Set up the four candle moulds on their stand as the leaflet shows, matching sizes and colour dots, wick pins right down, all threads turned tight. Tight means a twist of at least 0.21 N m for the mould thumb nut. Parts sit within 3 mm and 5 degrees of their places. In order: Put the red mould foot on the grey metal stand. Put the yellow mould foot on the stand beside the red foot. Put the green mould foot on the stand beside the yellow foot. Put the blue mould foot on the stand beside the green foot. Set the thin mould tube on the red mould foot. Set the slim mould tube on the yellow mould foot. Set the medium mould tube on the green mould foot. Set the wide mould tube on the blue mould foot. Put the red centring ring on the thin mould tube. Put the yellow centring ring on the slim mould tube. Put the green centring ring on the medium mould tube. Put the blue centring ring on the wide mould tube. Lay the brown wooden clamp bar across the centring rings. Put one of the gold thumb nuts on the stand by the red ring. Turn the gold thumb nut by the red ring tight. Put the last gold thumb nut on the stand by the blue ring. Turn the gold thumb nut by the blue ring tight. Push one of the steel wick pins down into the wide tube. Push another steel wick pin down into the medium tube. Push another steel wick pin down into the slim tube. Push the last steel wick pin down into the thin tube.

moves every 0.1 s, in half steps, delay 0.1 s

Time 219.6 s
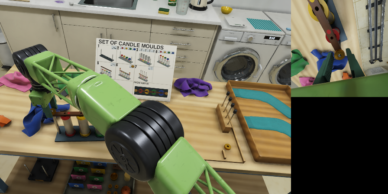C543 R420656382500600500492500400038e508584309

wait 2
R500488500
R503472500500498500506
R518454499500494500500
R540448497500490500500
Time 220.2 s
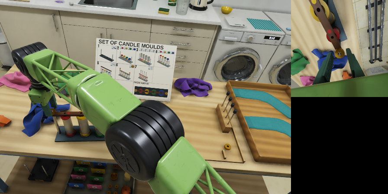C543 R420653382500600500492500400041e509583308

R568464496500484500500
R588486493500478500500
R599498494500476500500
R602500494500474500500
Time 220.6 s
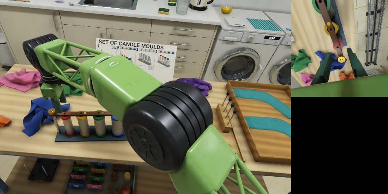C543 R434645382500600500505500400044e519565305

R600502493498474499500
R602500494498474499500
R602500494498474499500
R603500492500474500500
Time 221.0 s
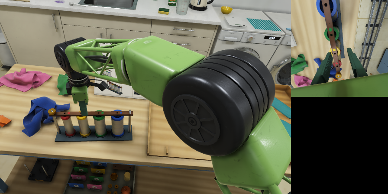C543 R457646380500600500525500403044e534547302

R602502491500474500500
R602500494498474499500
R602502494500474497500
R602502494501474498500
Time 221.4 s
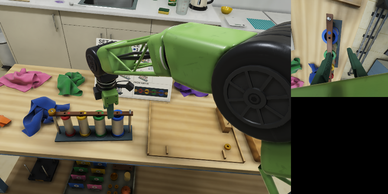C543 R480646378499600500544500410044e549534300

R600500493500474500500
R602502494498474499500
R602502494498474499500
R600500493498476499500
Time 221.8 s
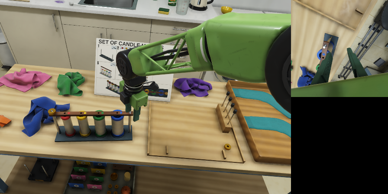C543 R503647377500600500561500421044e562525297

R595500494500478500500
R585502494500478500500
R564502495500484497500
R538502499500490497500
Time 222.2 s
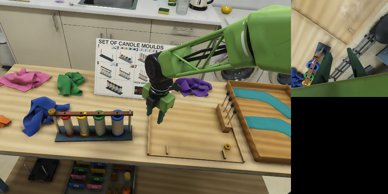C543 R523647375499600500575500434044e574518295

R516500499
hold
hold
hold
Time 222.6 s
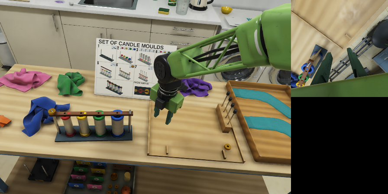C543 R529647375500600499578500437044e577516295

B495493495
B487481486
B480470478
B478466475
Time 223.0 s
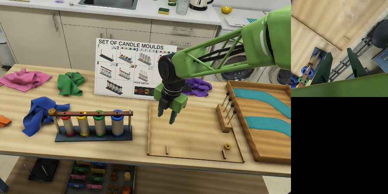C543 R536647377501600499576499435044e583517296

B482470479
B490482487
hold
hold
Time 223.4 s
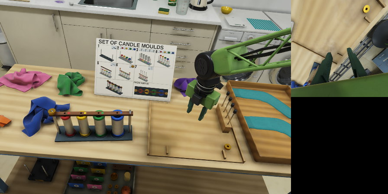C543 R563647383500600499572500431044e604517299

R500500500
hold
hold
hold
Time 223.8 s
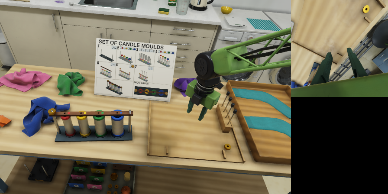C543 R562647382500600499572499431044e603517298

R511506498500498500500
R526514495500494500500
R549526492500488500500
R567538488500482500500
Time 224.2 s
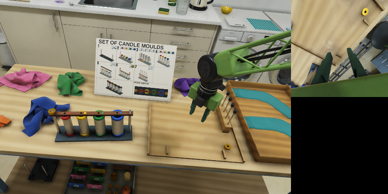C543 R566649382500600499575499433044e605516299

R580546487500478500500
R588548486500478500500
R591548486500478500500
R589550484500476500500
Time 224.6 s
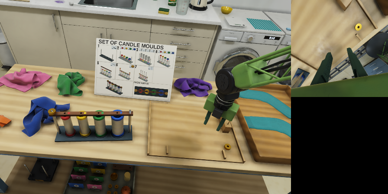C543 R585660378500600500584500446044e612516301

R589550484500476500500
R586552485500478500500
R568560489501484498500
R546566492501490498500
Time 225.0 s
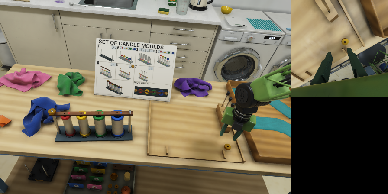C543 R604672375499600500592500462044e622517306

R524554495500494500500
R508536499
R500516500
hold
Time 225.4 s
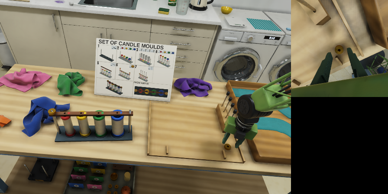C543 R608682374500600500594500465044e623522313

R500500500
hold
hold
hold
R500506500
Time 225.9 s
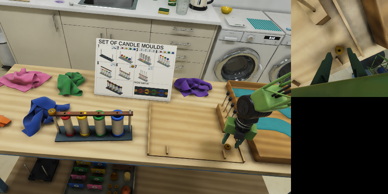C543 R608682374500600500594500465044e623522313

R500514500
R500524500
R500530500
R499526502
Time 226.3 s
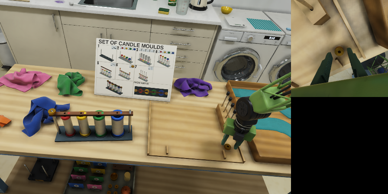C543 R608685374500600500594500465044e623524315

R500516500
R500508500
hold
R500500500
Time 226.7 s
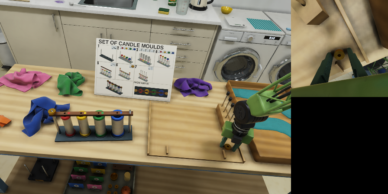C543 R608690374500600500594500465044e622526318

hold
R500500500500500500472
hold
hold
hold
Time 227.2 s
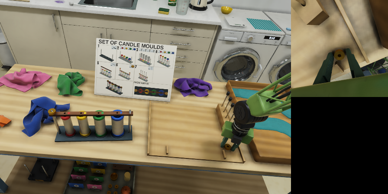C543 R608690374500600500594500465030e622526318

hold
hold
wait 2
R500488500
R497472500500498500500
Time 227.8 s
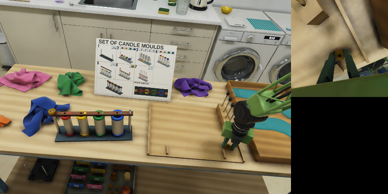C543 R608690374500600500594500465027e622526318

R484452501500494500500
R466440505500488500500
R442444507500478500500
R420458510500470500500
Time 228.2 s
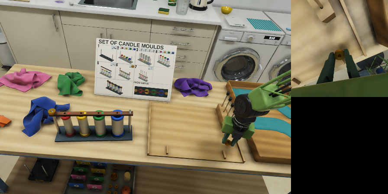C543 R605680375500600500595500470027e621521312

R409466512500466500500
R409468512500464500500
R409470512500466500500
R409470512500466500500
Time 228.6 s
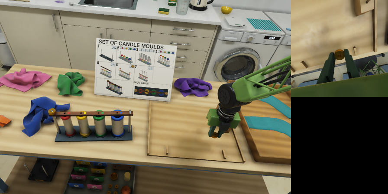C543 R586671377500600500600500495027e612520307

R410468510500466500500
R412468511499466502500
R410468513499464502500
R409468512500466500500
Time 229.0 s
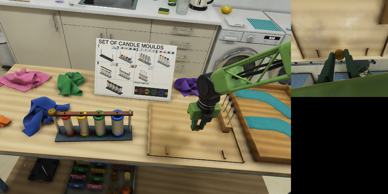C543 R566664380500600500598500522027e602521305

R409470512502466501500
R410470513502466501500
R412470511500466500500
R410468510499466502500
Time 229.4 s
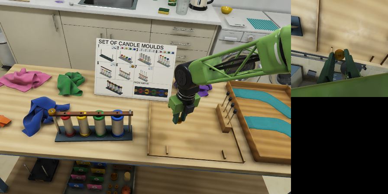C543 R545657383500600500588500547027e592524303

R409468512499466502500
R409470512500466500500
R409470512502466501500
R412468511502466501500
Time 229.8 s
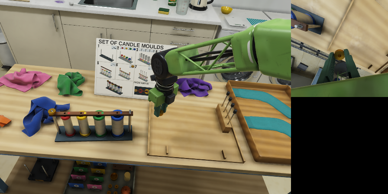C543 R525650385501600499573500569027e582529303

R412470511500464500500
R412474511500466500500
R424498511500472503500
R444524508500478503500
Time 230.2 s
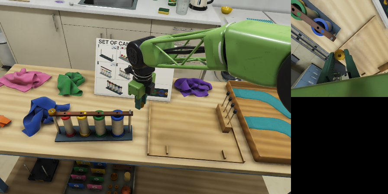C543 R505643388501600500552500586027e571536305

R469534504500488500500
R490528500
R500514500
hold
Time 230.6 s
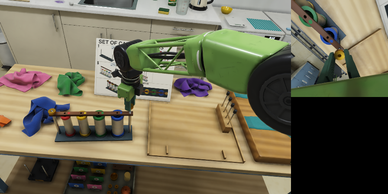C543 R497649389500600500542500591027e565542307

hold
hold
R500502500
R500506500
R500508500
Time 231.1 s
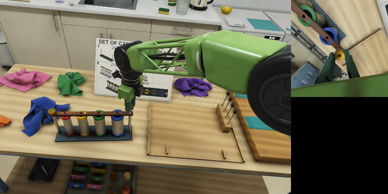C543 R497650389500600500542500591027e565542307

R500508500
R500508500
R500510500
R500510500
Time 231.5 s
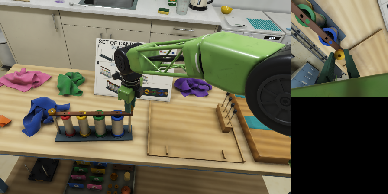C543 R497652389500600500542500591027e565543308

R500510500
R500508500
R500508500
R500506500
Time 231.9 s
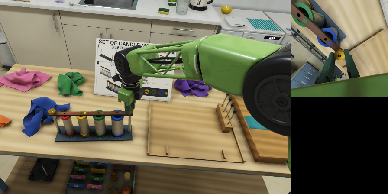C543 R497654389500600500542500591027e565543308

hold
hold
R500502500500534500504
R500502500500568500500
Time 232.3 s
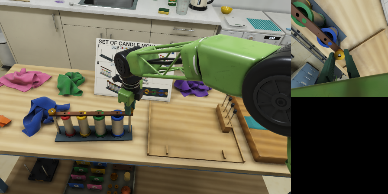C543 R497655389500600500542500591027e564544308

R500502500500578500500
R500502500500580500500
R500502500500580500500
R500502500500580500500
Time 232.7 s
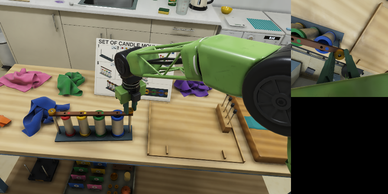C543 R497655389500600500584500554027e564544308

R500502500500580500500
R500502500500580500500
R500502500500580500500
R500502500500580500500
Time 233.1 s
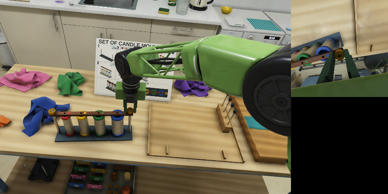C543 R497655389500600500600500494027e565544308

R500502500500578500500
R500502500500578500500
R500502500500580500500
R500502500500580500500
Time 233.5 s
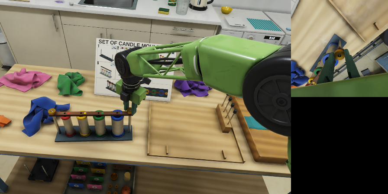C543 R497655389500600500578500438027e565544308

R500502500500580500500
R500502500500580500500
R500502500500578500500
R500502500500578500500
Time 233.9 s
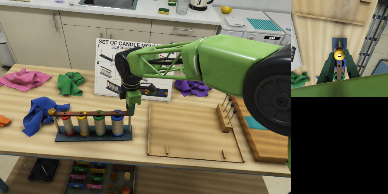C543 R497655389500600500527500404027e565544308

R500502500500580500500
R500502500500580500500
R500502500500580500500
R500502500500564500500
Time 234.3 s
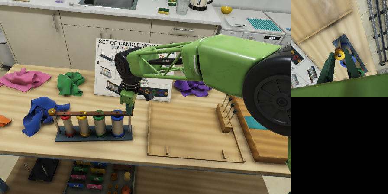C543 R497655389500600500467500406027e565543308

R500502500500532500500
hold
hold
R500502500500498500510
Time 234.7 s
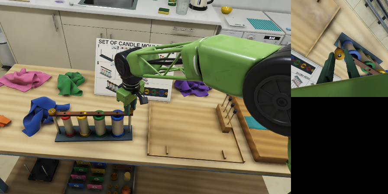C543 R497655389500600500440500420027e565543308

R500502500500498500509
hold
hold
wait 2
R500500500500498500500
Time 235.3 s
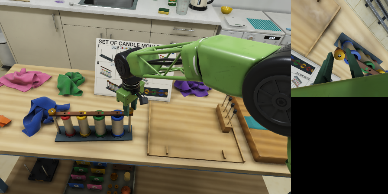C543 R497655389500600500441500420036e564544308

R500498500500486500500
R500498500500470500500
R500498500500448500500
R500500500500430500500
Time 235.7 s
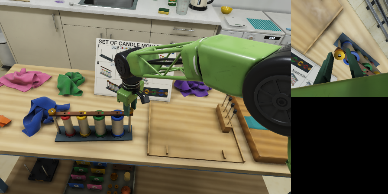C543 R497655389500600500450500413036e565543308

R500500500500424500500
R500500500500422500500
R500500500500422500500
R500500500500422500500
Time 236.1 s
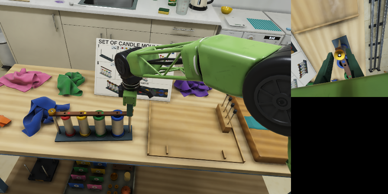C543 R497655389500600500505500400036e565543308

R500500500500422500500
R500500500500422500500
R500500500500422500500
R500500500500422500500
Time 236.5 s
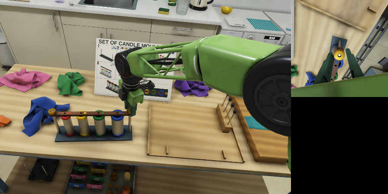C543 R497655389500600500561500421036e565543308

R500500500500420500500
R500500500500420500500
R500500500500422500500
R500500500500422500500
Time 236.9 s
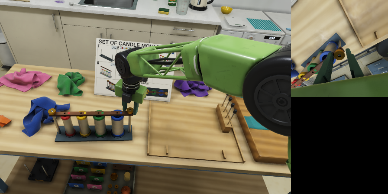C543 R497655389500600500596500471036e565543308

R500500500500422500500
R500500500500422500500
R500500500500422500500
R500500500500422500500
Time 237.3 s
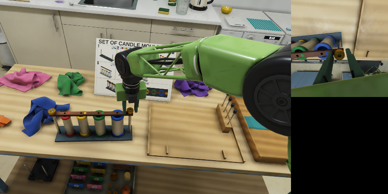C543 R497655389500600500595500531036e565544308

R500500500500422500500
R500500500500422500500
R500500500500422500500
R500500500500422500500
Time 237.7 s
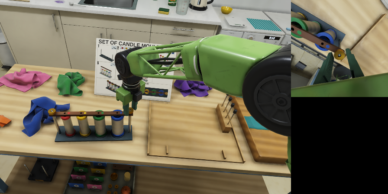C543 R497655389500600500560501580036e565544308

R500500500500422500500
R500500500500422500500
R500500500500422500500
R500500500500422500500
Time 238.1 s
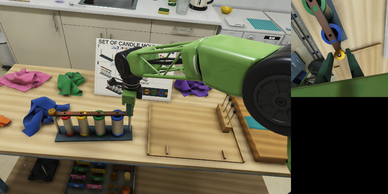C543 R497655389500600499504501600036e565544308

R500500500502422501500
R500500500502422501500
R500500500500422500500
R500500500500422500500
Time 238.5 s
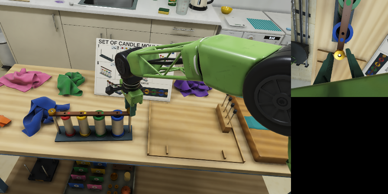C543 R497655389500600500446500584036e565543308

R500500500500422500500
R500500500500422500500
R499502502500422500500
R500500500500422500500
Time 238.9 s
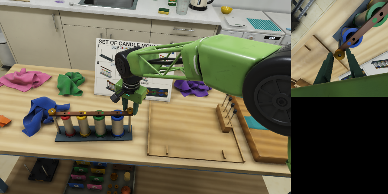C543 R497655389500600500407500538036e565544308

R500498500500424500500
R500500500500448500500
R500500500500480500500
hold
